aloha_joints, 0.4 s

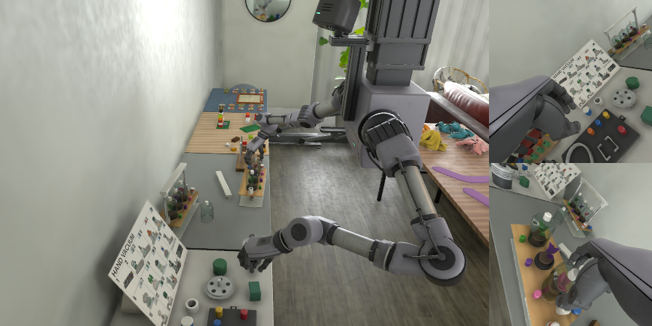R joints 26 48 34 82 -70 -86, 415 -638 156, -2 1 -100, 82 58 -1, 60, tips 15 9 125, 24 85 126, 5 84 126, -12 43 57, -28 39 52. L joints -31 59 134 25 -44 32, 399 350 323, 16 -5 -99, -95 25 -17, 23, tips 15 -28 124, 22 -66 125, 5 -66 125, -11 -40 66, -27 -38 60. Torso joints 688. Base. Camera 399 1171 1092, 4 -89 -46, -100 -5 1
[-0.537, 1.033, 2.331, 0.435, -0.762, 0.560, 0.24, 0.015, -0.028, 0.124, 0.022, -0.066, 0.125, 0.005, -0.066, 0.125, -0.011, -0.040, 0.066, -0.027, -0.038, 0.060, 0.453, 0.839, 0.597, 1.425, -1.230, -1.498, 0.63, 0.015, 0.009, 0.125, 0.024, 0.085, 0.126, 0.005, 0.084, 0.126, -0.012, 0.043, 0.057, -0.028, 0.039, 0.052, 0.688, 0.000, 0.000, 0.000]

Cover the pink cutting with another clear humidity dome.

[-0.538, 1.031, 2.332, 0.435, -0.763, 0.559, 0.25, 0.015, -0.028, 0.124, 0.022, -0.065, 0.125, 0.005, -0.066, 0.125, -0.011, -0.040, 0.066, -0.027, -0.038, 0.060, 0.390, 0.862, 0.698, 1.454, -1.228, -1.433, 0.72, 0.015, 0.004, 0.125, 0.024, 0.090, 0.126, 0.005, 0.091, 0.126, -0.012, 0.042, 0.059, -0.028, 0.039, 0.052, 0.688, 0.000, 0.000, 0.000]
